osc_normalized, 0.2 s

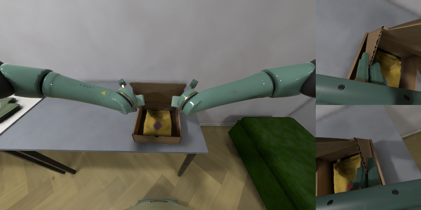R 530 -122 241, 72 -6 -69, -14 -99 -6, 3. L 539 116 238, 72 0 -70, 10 -99 10, 3. Base. Head 0 45. Camera 131 0 625, 71 0 -71, 0 -100 0

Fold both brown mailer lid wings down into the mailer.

[0.058, -0.001, 0.000, 0.000, 0.000, 0.000, 0.91, 0.059, 0.004, 0.000, 0.000, 0.000, 0.000, 0.90, -0.067, 0.000, 0.000, 0.000, 0.000]
